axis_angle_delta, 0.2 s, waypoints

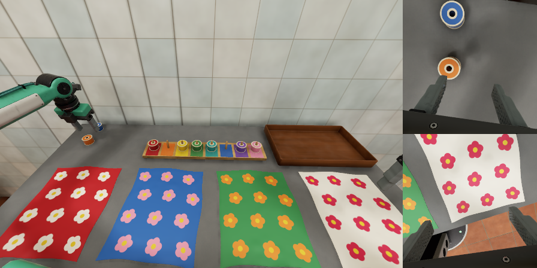R 426 -389 211, 0 0 -100, 0 -100 0, 110. L 599 601 93, 19 3 -98, 12 -99 -1, 66. Base. Head 11 39. Camera 137 17 526, 76 15 -63, 20 -98 0

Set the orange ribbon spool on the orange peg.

right position: 0.0 0.0 0.0
left position: -0.4 3.2 -1.6; rotation: -0.01 -0.08 1.00 3.6
base: 0.0 0.0 0.0
